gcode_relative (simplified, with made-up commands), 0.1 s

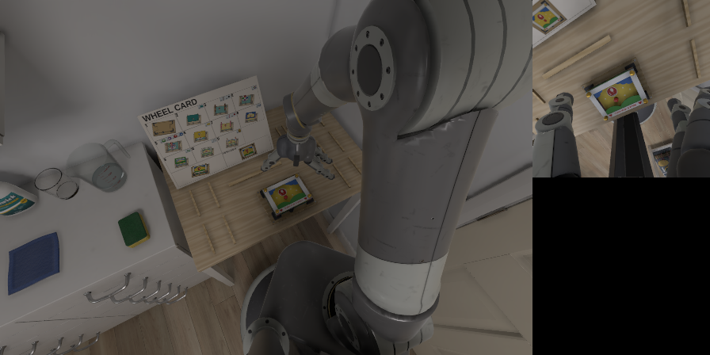R 414 240 152, 0 -1 -100, 29 -96 1, 152, tips 0 -93 176, 30 122 159, 0 90 178, -30 125 157. Base. Head 20 62. Camera 0 179 860, 44 16 -88, 35 -94 0

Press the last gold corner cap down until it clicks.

G91 G1 X0.2 Y1.7 Z-1.4
